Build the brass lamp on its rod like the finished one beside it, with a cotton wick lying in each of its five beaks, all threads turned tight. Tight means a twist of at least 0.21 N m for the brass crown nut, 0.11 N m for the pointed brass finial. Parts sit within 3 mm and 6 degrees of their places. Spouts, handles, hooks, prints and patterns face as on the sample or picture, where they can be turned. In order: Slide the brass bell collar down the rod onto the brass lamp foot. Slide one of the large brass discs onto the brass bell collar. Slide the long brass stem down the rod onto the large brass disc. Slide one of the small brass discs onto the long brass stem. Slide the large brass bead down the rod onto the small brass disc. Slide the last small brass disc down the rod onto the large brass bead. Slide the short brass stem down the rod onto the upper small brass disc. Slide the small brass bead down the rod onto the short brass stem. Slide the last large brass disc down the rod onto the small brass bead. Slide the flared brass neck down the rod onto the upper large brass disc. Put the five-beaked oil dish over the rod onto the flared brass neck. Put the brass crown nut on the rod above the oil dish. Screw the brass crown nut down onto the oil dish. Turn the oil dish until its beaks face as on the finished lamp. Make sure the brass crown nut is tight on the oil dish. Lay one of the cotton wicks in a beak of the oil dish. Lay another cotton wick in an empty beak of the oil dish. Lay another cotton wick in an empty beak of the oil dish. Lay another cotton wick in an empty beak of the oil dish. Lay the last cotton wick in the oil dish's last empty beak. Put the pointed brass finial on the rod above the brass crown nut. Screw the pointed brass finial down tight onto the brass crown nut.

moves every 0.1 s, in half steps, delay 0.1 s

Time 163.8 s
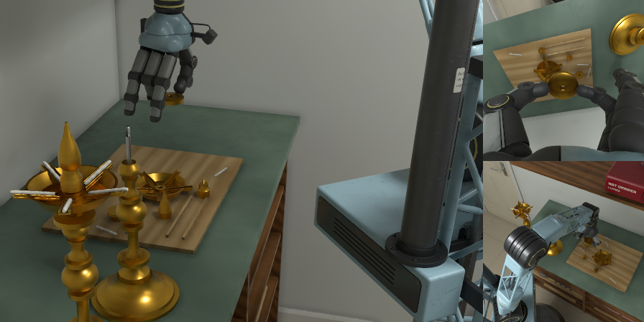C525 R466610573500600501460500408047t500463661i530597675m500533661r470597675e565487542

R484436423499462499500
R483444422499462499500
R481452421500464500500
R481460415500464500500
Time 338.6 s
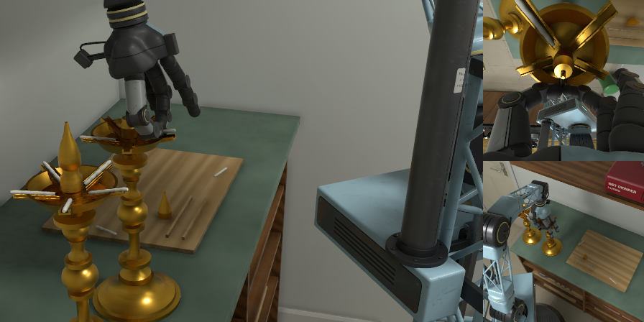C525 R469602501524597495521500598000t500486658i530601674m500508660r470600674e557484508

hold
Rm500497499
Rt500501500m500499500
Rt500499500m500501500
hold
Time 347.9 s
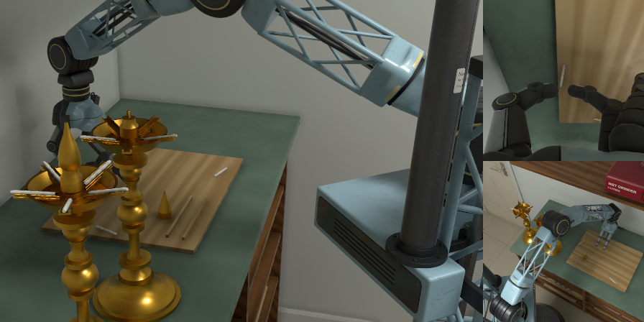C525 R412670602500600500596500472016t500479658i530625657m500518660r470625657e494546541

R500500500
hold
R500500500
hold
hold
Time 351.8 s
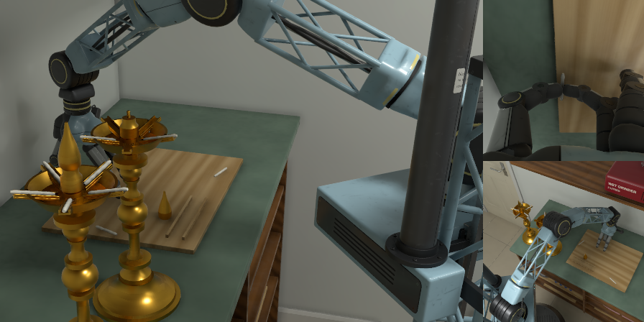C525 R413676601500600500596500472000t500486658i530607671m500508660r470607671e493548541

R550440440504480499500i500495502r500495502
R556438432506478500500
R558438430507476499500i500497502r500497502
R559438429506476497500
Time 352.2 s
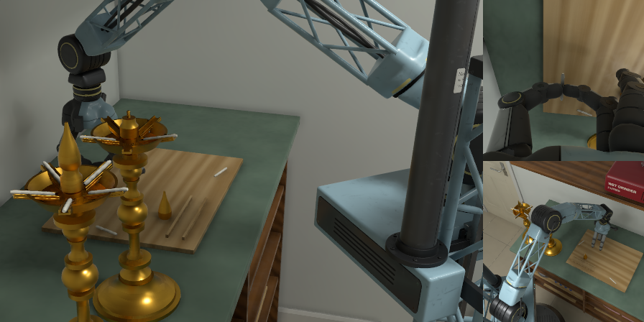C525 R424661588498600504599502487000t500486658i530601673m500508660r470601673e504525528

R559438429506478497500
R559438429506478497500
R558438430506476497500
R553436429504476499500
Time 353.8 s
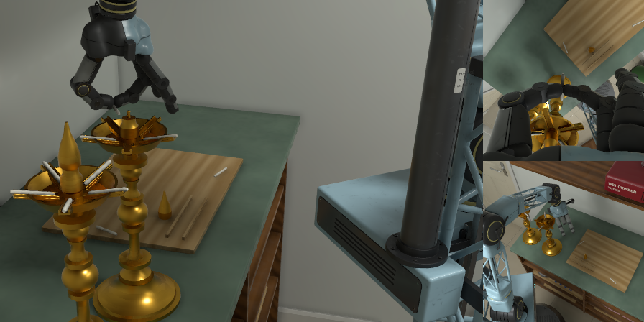C525 R445599529488598518584500554000t500486658i530600674m500508660r470600674e559484500

R507476438503482503500
R509496446501484501500
R510508459501488501500
R509510475
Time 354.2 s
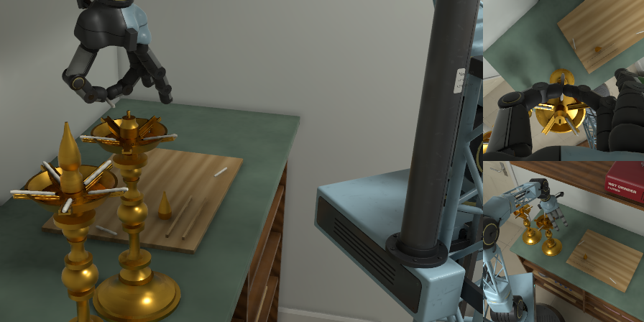C525 R446594517485597518577500563000t500486658i530600674m500508660r470600674e563483499

R506506486500498500500
R503502494500498500500
R500502497
hold
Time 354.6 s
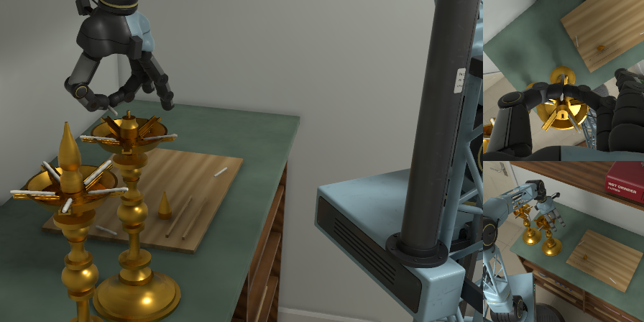C525 R447596514484597518575500566000t500486658i530600674m500508660r470600674e564482498

R501500499
hold
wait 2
R504506501
R506512500
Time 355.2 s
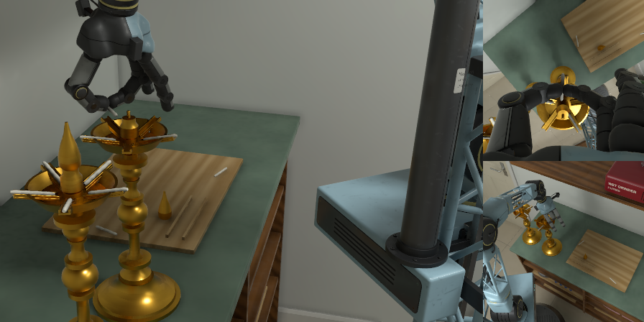C525 R447596513484597518575500566000t500486658i530600674m500508660r470600674e564482498

R507516499500502500500
R507516499
R506514500
R503510500
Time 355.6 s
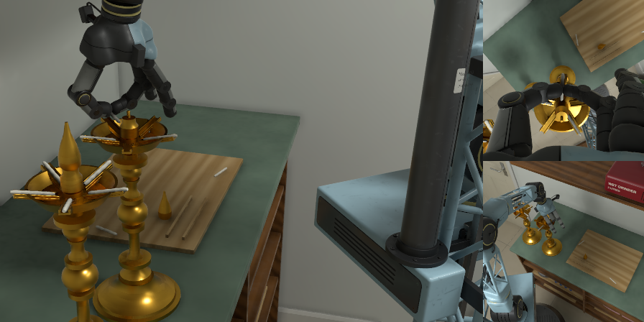C525 R449600513484597518576500566000t500486658i530600674m500508660r470600674e564482498

R501508499
R500508500
R501506501
R501506501
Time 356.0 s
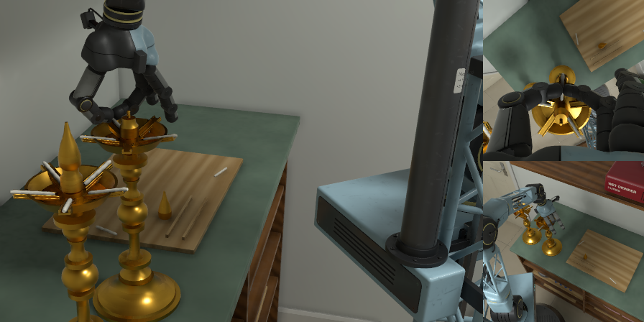C525 R449602513484597518576500566000t500486658i530600674m500508660r470600674e563483498

hold
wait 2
Rt500502499m500497498
Rt500499500m500499500
Rm500501500
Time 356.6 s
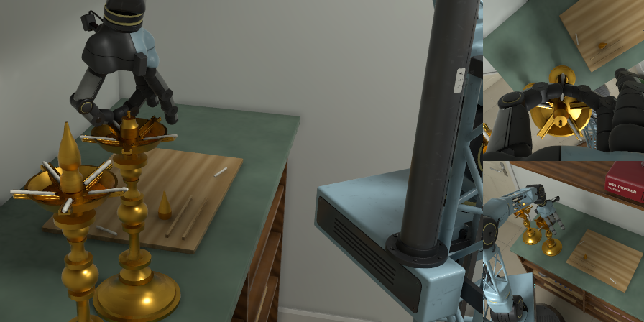C525 R449602513484597518576500566000t500486658i530600674m500508660r470600674e563483498

hold
Rt500497500i500508495m500505500r500508495
Rt500494500i500516490m500508500r500515490
Rt500493500i500516489m500509500r500516489
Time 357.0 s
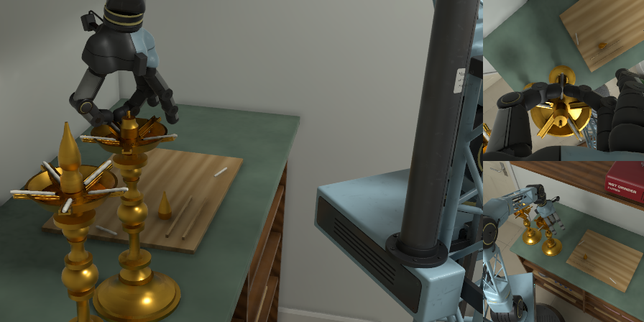C525 R449602513484597518576500566005t500483658i530607670m500512660r470607670e563483498

Rt500495500i500515489r500515490
Rt500498500i500510492r500510492
Ri500507494r500507494
Ri500504497r500504496
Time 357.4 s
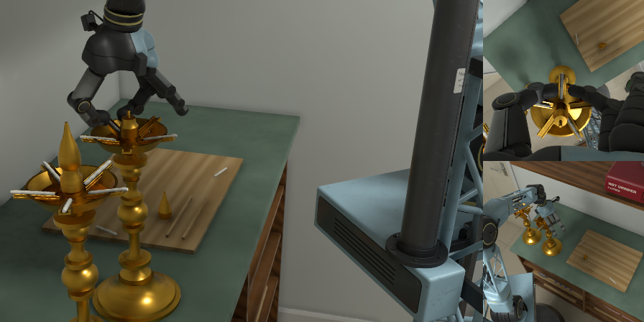C525 R449602513484597518576500566016t500479658i530621660m500518660r470621660e563483498

hold
Ri500501499
hold
Rr500501500
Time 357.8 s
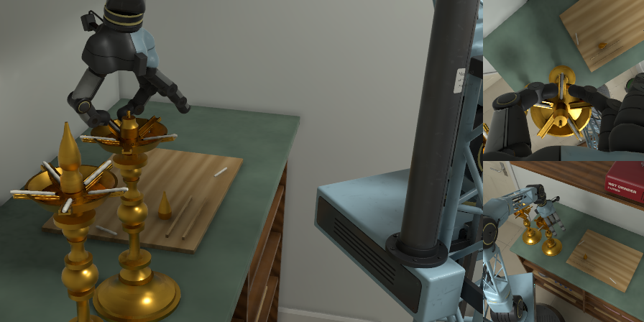C525 R449602513484597518576500566016t500479658i530624658m500518660r470624657e563483498

Ri500504496
Ri500503497
R500494500
R500482500i500503497
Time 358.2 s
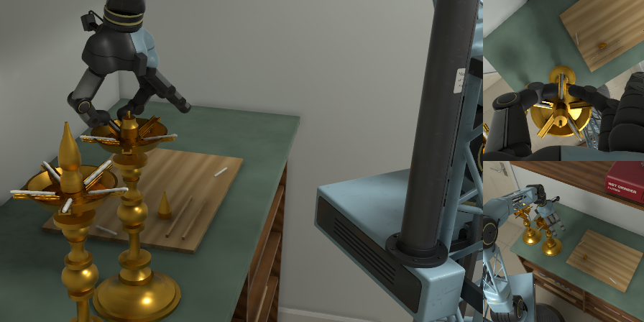C525 R449602513484597518576500566016t500479658i530620661m500518660r470625657e563483498

R496476507i500503497
R487476521499498499500
R475490541497496497500i500503497
R464512560496494496500i500503497
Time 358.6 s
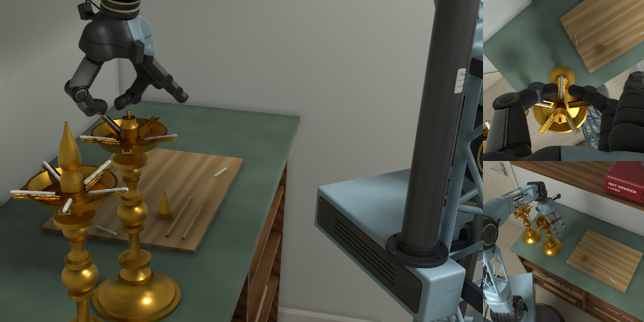C525 R446598517485597517575500567016t500479658i530619662m500518660r470625657e562483499

R468540567494492494500i500503497
R485566565494490494500i500506494
R499582559493490496500
R502590559493490496500
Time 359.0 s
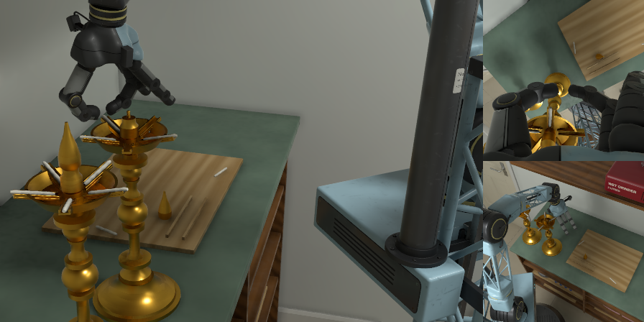C525 R442610531488599512570500571016t500479658i530618663m500518660r470625657e550487503

R492592561494490494500
R481592563494490494500
R478594558496490496500
R482600548496490496500
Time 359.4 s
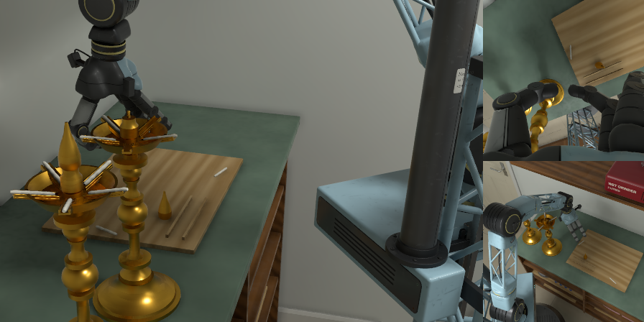C525 R439630543492599507564500577016t500479658i530619662m500518660r470625657e535495510

R485604537494490494500
R487606532494490494500
R490604532496490496500
R491596528496490496500
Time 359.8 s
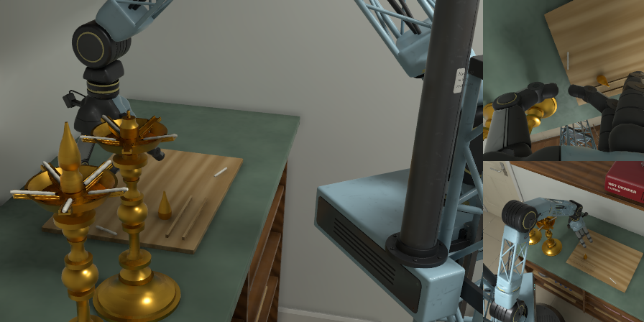C525 R436653551497600503558500581016t500479658i530619662m500518660r470625657e520507519

R493582524496492496500
R494568520497494497500
R494548514499496499500
R500528508
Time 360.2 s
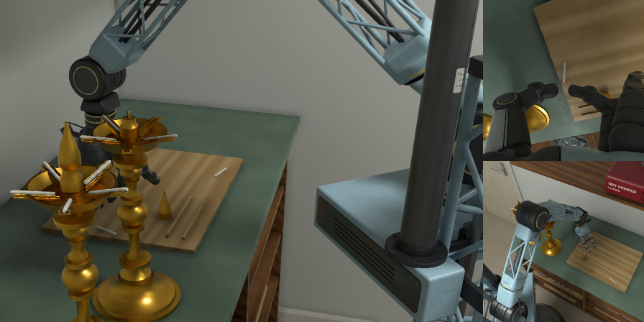C525 R434668555500600500554500584016t500479658i530619662m500518660r470625657e511517525

R500512506500500500500
R501506501
hold
R500500500
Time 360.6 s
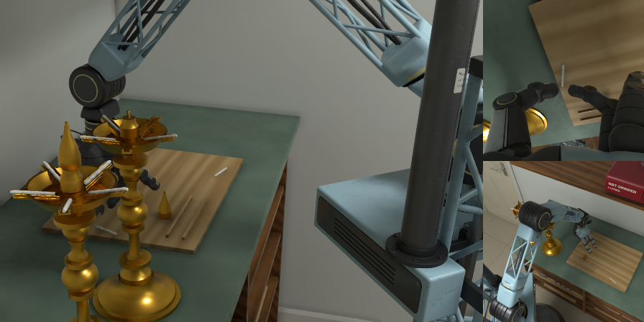C525 R434670556500600500554500584016t500479658i530619662m500518660r470625657e510518525

hold
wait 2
R500508500
R500516500
R499530501
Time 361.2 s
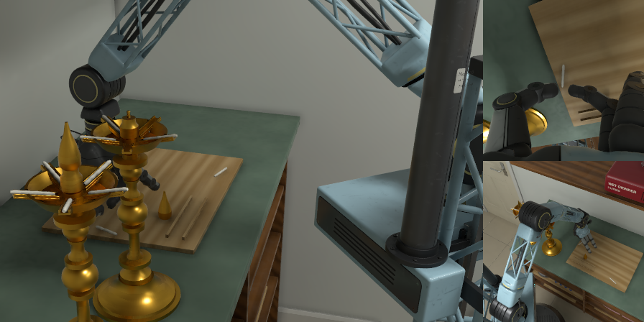C525 R434671556500600500554500584016t500479658i530619662m500518660r470625657e509519525

R499538501
R500542500
R501536499
R501524499
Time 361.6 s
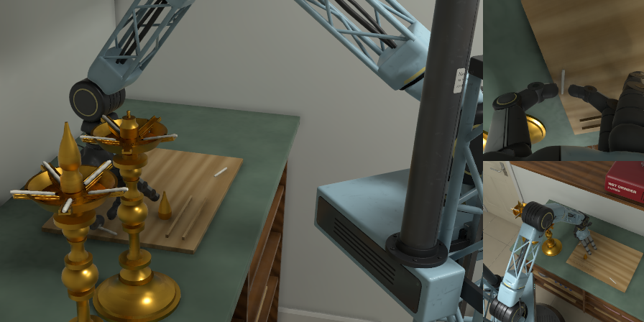C525 R434679556500600500554500584016t500479658i530619662m500518660r470625657e505524527

R501516501
R500508500
R500506500
R501502499
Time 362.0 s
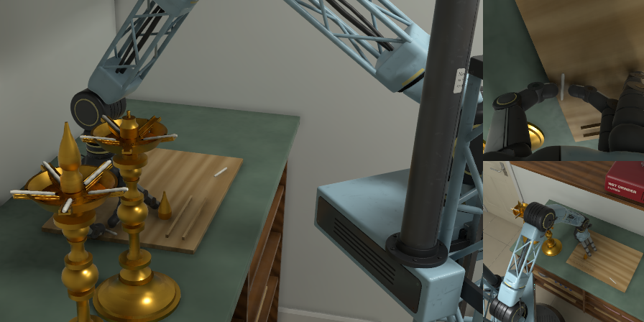C525 R434682556500600500554500584016t500479658i530619662m500518660r470625657e504525527

hold
Ri500506494
Ri500504497
Rt500502500i500506495m500498500
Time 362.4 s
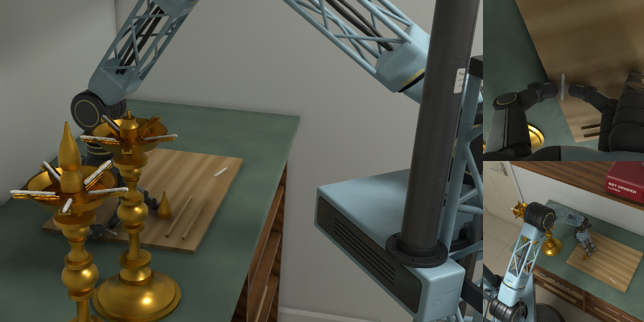C525 R434682556500600500554500584016t500479658i530620661m500518660r470625657e504525527

Rt500505500m500494500
Rt500505500
Rt500505500m500494500
Rt500504500m500494500
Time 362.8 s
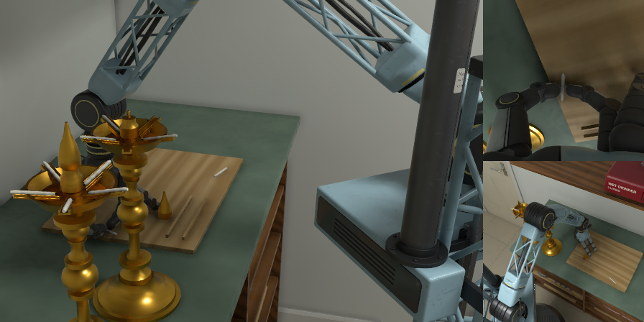C525 R434682556500600500554500584006t500484658i530625657m500513661r470625657e504525527

Rt500504500m500494500
Rt500504500
Rt500504499
Rt500501498m500497498
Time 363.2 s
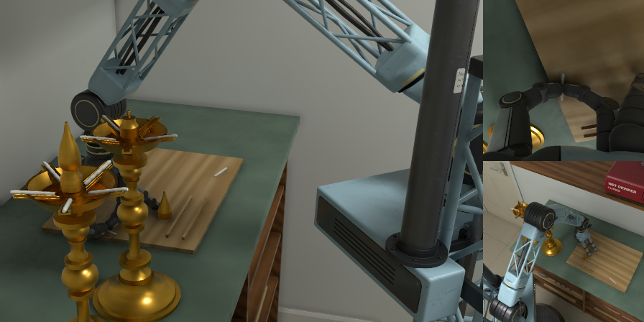C525 R434682556500600500554500584000t500487659i530625657m500509661r470625657e504525527

Rt500502497i500497502m500494496r500497503
Ri500493506r500493506
Rt500503498i500492506m500494497r500491508
Ri500492506r500492507
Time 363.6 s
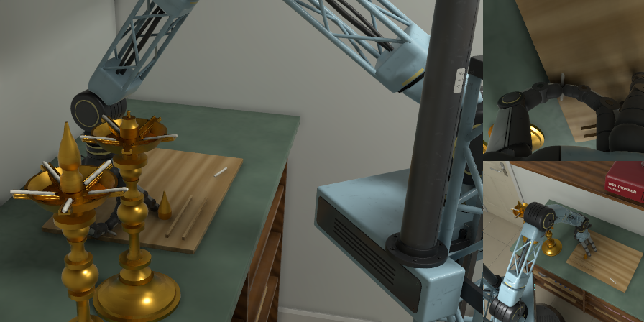C525 R434682556500600500554500584000t500486658i530619662m500508660r470619662e504525527

Ri500492506r500493506
R500496500i500492506
R500492500i500492505r500494504
R500480500i500492505
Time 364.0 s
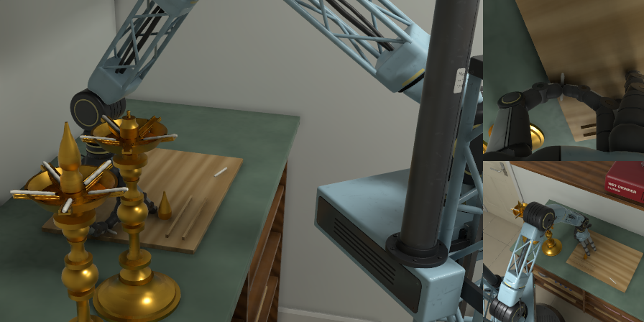C525 R434681556500600501554499584000t500486658i530611667m500508660r470612667e504524526

R503466500i500492505
R507448502499494499500i500492505
R513432502499484499500
R521420502497474497500
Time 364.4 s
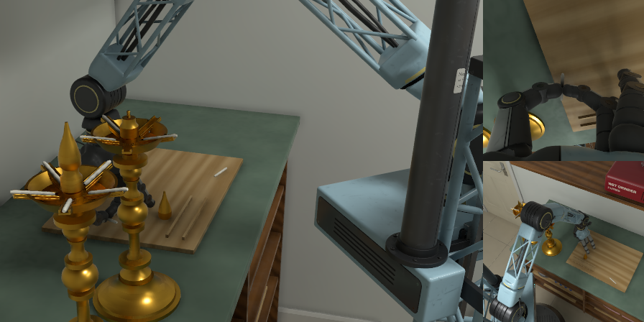C525 R435671556501600500549500587000t500486658i530602673m500508660r470605672e510518526

R531418500497468494500
R538420496497466494500
R541422494497464494500
R544422491499464493500
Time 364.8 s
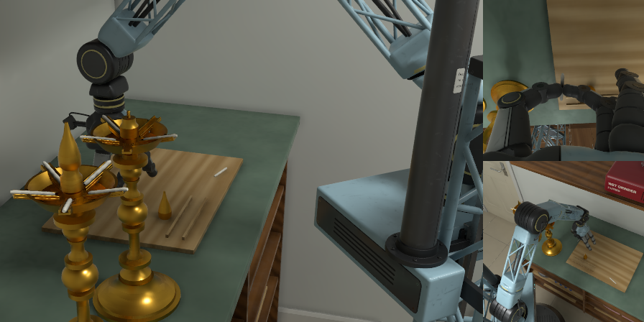C525 R443654555504600499526500596000t500486658i530601674m500508660r470605672e521507527

R548424489499464493500
R548426487499464493500
R548426484500464492500
R544426482500464492500
